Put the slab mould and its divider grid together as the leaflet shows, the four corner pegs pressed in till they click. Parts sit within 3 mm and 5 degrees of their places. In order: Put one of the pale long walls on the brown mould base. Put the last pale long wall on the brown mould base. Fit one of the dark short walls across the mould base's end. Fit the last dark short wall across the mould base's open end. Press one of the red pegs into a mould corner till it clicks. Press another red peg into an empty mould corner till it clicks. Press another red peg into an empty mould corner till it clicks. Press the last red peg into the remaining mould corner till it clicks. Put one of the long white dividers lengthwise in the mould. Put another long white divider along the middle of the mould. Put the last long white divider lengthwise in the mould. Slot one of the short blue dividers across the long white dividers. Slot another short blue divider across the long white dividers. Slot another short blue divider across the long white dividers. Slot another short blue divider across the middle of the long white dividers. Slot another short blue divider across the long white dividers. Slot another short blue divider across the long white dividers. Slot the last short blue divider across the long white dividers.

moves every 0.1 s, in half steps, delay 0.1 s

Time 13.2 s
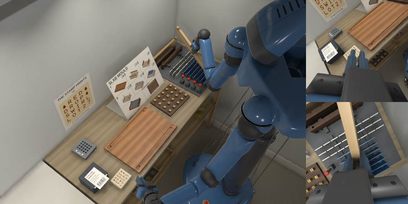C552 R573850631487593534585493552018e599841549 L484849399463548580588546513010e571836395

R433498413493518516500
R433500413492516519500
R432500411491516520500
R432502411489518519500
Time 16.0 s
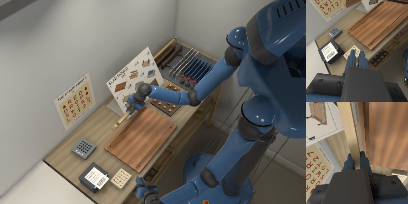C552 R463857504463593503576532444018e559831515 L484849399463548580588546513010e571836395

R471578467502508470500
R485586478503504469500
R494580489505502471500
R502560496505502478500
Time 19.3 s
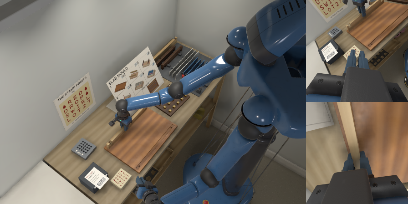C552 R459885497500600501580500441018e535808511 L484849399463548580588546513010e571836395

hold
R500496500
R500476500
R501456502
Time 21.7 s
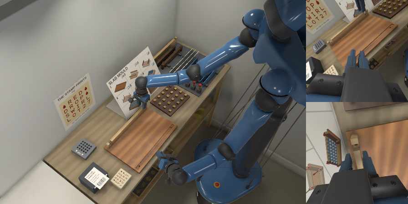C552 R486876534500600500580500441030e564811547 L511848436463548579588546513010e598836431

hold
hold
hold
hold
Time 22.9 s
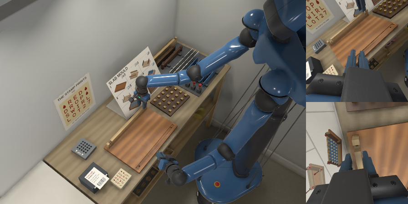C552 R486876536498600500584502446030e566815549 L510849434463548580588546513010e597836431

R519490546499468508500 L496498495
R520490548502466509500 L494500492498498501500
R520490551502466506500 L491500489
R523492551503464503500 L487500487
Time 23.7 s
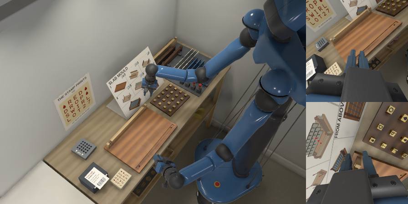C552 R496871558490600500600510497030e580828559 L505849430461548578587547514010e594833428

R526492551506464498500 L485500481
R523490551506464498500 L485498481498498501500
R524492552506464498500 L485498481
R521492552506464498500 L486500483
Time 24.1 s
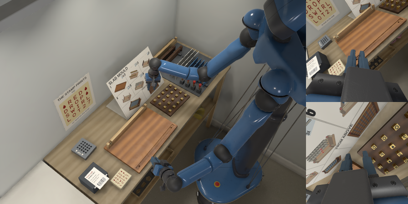C552 R501870568491600501597508522030e583830563 L502849426460549578587548515010e591831426

R523492551506466498500 L483500483498498501500
R524492552506466498500 L483500483
R524490552506464498500 L486498483497498500500
R523490551506464498500 L488498482
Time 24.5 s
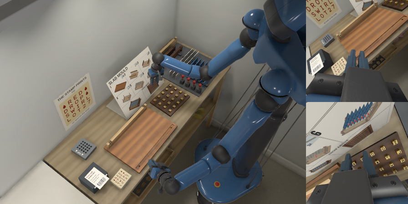C552 R506868580492600503587505548030e586832566 L499849422459549577586548515010e588829423

R523492551506464498500 L487500480498498501500
R521492552506464498500 L485498481
R521492552506466498500 L486498483498498501500
R523492551506466498500 L485496481498496501500
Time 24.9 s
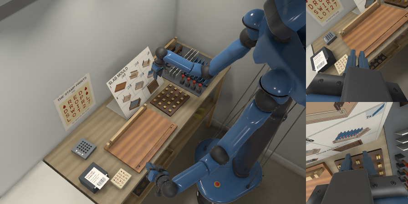C552 R512866593492600505568501573030e590833571 L495849418458550576586549516010e585825420

R524492552506464498500 L487498480
R524490552506464498500 L487498480497498500500
R523490551506466498500 L487496480
R522490549506466498500 L489496480
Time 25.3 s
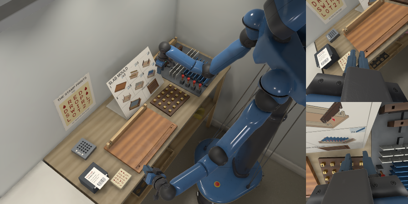C552 R517864604492599507546497589030e592834575 L492849413457550575586549517010e582822417

R523490551506464498500 L489496480498498501500
R521490552506464498500 L488498482
R521488552506466498500 L487496480497498500500
R521488552506466498500 L488496482497498500500
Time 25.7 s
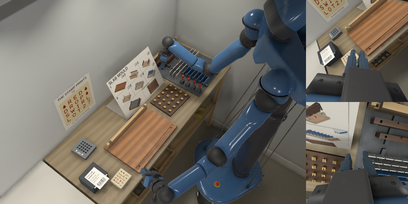C552 R522862616491599509520493598030e594834579 L489848409456551573585550517010e579818414

R521490552506464498500 L491496482498498501500
R520490553507464497500 L491496482498498501500
R517488556507466497500 L491494482497498500500
R509486559506466498500 L492496483497498500500
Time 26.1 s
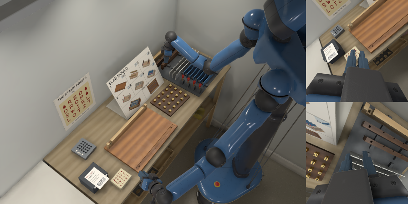C552 R527859628491599512493488599030e595833583 L486847405454552572585550517010e577815411

R504486563506464498500 L493498485
R501482568506464498500 L493496488498498501500
R496482572506464498500 L493496488
R492480573506464498500 L496496488
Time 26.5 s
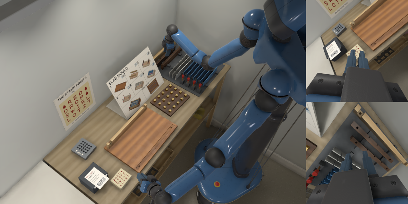C552 R527856641489599512469485594030e593830589 L485847402453552571584551518010e576813410

R490480574505464496500 L497496490
R490480574503464497500 L495498491499498498500
R490480574502466496500 L495498491497498500500
R491482572499466493500 L498496494
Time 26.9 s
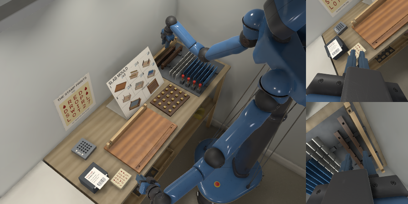C552 R525852657488599512444484581030e589823599 L484846400453553570584551518010e574810408

R493482567497466493500 L498496494
R493484562497470493500
R496486552497474493500 L497500497
R496490534497482497500
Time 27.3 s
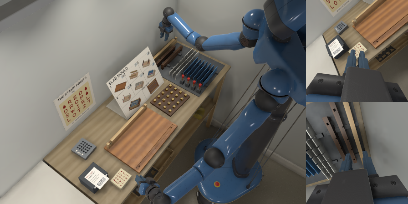C552 R523849673493600506423491563030e582807614 L483846399453553570584551518010e573808407

R499494521499490498500 L500498497
R500496510
hold
R500498500
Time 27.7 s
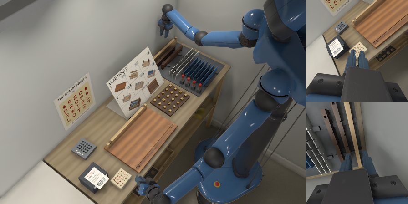C552 R523848676493600505420492560030e581803616 L483846398453553570584551518010e573808407

hold
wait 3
L501498502
hold
hold
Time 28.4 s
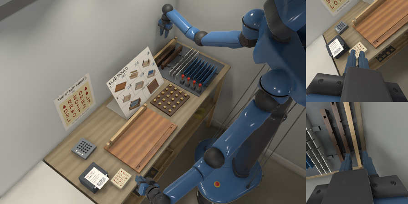C552 R523848676493600505420492560030e581803616 L483846399453553570584551518010e573808407

R500500500
hold
R500502500 L500504500
R500514500e500516500 L500514500e500516500
R502528499500498500500e500532500 L500528500e501534502
R502542499e502542499 L500542500e501542502
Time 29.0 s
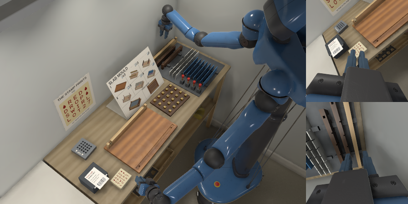C552 R523851676493600505420492559030e581807616 L483849399453553570584551518010e573812407

R498550501e502542499 L500550500e500540500
R500550500e502542499 L500548500e500540500
R500544500e502542499 L500544500e500540500
R500538500e500542500 L502538499e500542500
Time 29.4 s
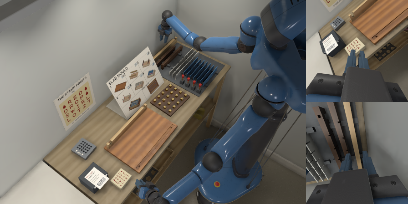C552 R523862676493600505420492559030e581816616 L483860399453553570584551518010e573821407

R500540500e500542500 L502540499e500544500
R500542500e500544500 L500542500e500544500
R500542500e502544499 L500542500e501544502
R500536500e500542500 L500536500e501544502
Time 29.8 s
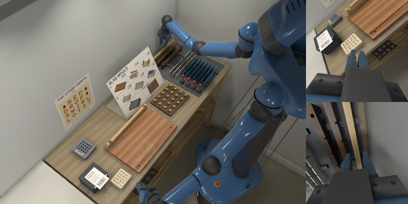C552 R523872676493600505420492559030e581826616 L483870399453553570584551518010e573831407

R501526502e501538502 L500526500e501542502
R503512500 L500512500
hold
hold
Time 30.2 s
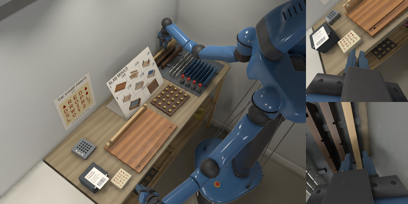C552 R523875676493600505420492559030e581831616 L483873399453553570584551518010e573836407

R500502500 L503502500
hold
hold
R500512500497500497500
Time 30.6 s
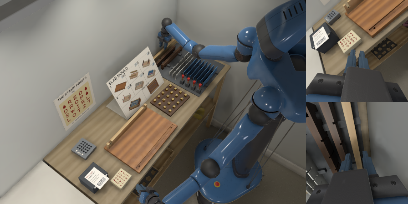C552 R523875676493600505420492559030e581831616 L483873399453553570584551518010e573836407

R501528502494500492500
R501540502494500492500
R500546500496500495500
R500538500
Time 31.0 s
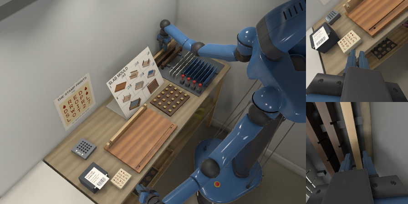C552 R523884676498600500419498559030e579826618 L483873399453553570584551518010e573836407

R500524500
R500512500
hold
hold
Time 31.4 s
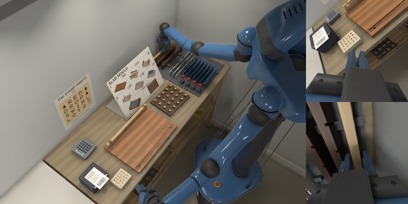C552 R523887676498600501420498559030e579826618 L483873399453553570584551518010e573836407

R500498500500500500470
hold
hold
hold
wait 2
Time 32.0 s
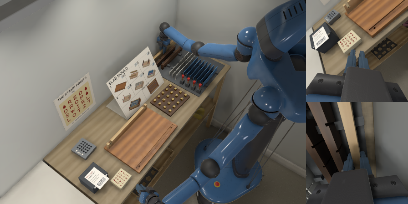C552 R523887676498600500420498559018e579826618 L483873399453553570584551518010e573836407

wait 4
R500500503
hold
hold
hold
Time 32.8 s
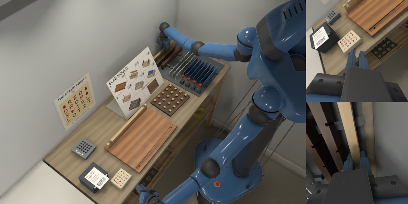C552 R523887676499600500420499559018e579826618 L483873398453553570584551518010e573836407

R500494503e500494500 L500492500e500494500
R500480503e500482500 L500480500e500482500
R500462503e500468500 L500464500e501468502
R500448500e500462500 L502452499e501462502
R500444500e500458500 L502450499e501462502
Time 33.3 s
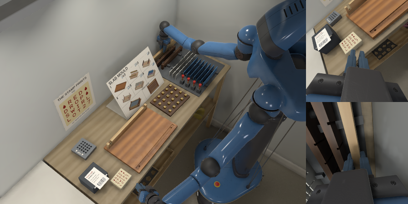C552 R523882677498600500420498559018e579820618 L483867399453554570584551518010e573830407

R502454499e500460500 L502458499e501462502
R500456500e500460500 L500462500e501462502
R500460500e500460500 L500462500e500462500
R500460500e500460500 L500462500e500462500
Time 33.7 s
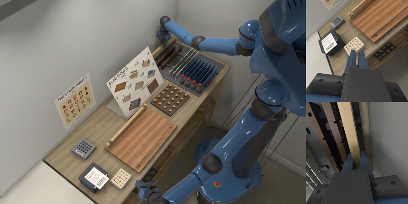C552 R523872677498600500419498559018e579813618 L483859399453553570584551518010e574823407

R502460499e500460500 L502462499e501462502
R502460499e500460500 L502462499e501462502
R502468499e500460500 L502470499e500462500
R502482499e500470500 L500484500e500472500
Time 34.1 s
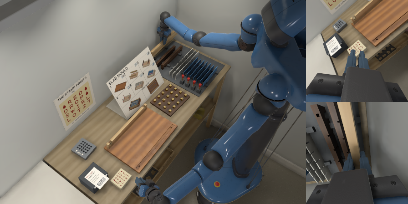C552 R523864677498600500420498559018e579805618 L483850399453554570584551518010e574815407

L500496500
hold
hold
hold
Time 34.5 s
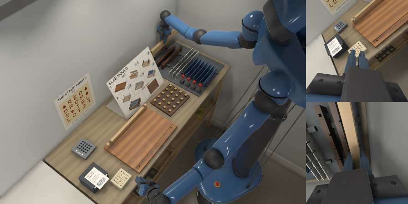C552 R523862676498600500420498559018e579801618 L483849399453553570584551518010e573811407

R508494494507500505500
R517490486513500513500
R527490479517500517500
R530488476521500519500
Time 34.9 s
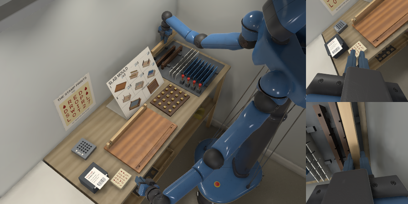C552 R525861675492599507420489559018e586816611 L483849399453554570584551518010e573811407

R539490469522500521500
R550488457523500522500
R563490447519500518500
R574492438509500508500
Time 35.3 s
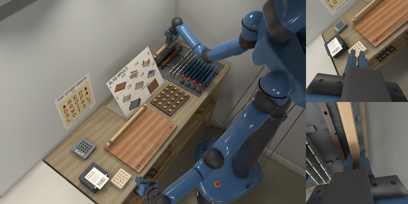C552 R535859666476594524423467555018e602834595 L483849399453554570584551518010e573811407

R580494433504500502500
R581498432
R583498431
R583498431
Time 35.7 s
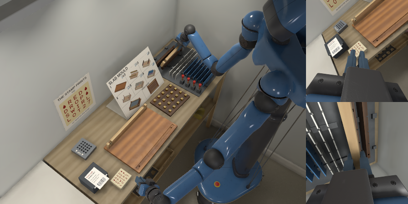C552 R553859651474593528424463554018e616844580 L483849399453553570584551518010e573811407

R581498428
R578498425
R566500419
R546506407498500501500
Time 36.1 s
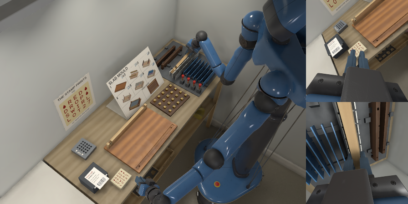C552 R570858634474593528424463554018e630847564 L483848399453553570584551518010e573811407

R520512400495500504500
R493516395493498508500
R472512397492496509500
R459504397489496509500
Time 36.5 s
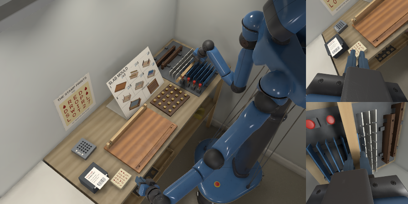C552 R573861614471592526425462554018e641847553 L483848398453553570584551518010e573811407

R452494398486496508500
R453484399486496508500
R453478399486498508500
R450478399485498507500
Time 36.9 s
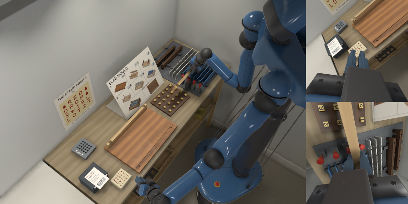C552 R562859589465592516426462556018e647846556 L483848399453554570584551518010e573811407

R452478398485496507500
R452480398485496504500
R453482397487496503500
R452482398487498503500
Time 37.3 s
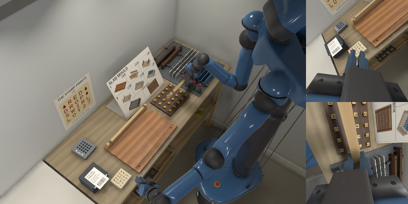C552 R553855570461592508427464558018e641847560 L483848399453553570584551518010e573811407

R452484398487498500500
R453486397487498500500
R453488397490498500500
R452488395490498500500
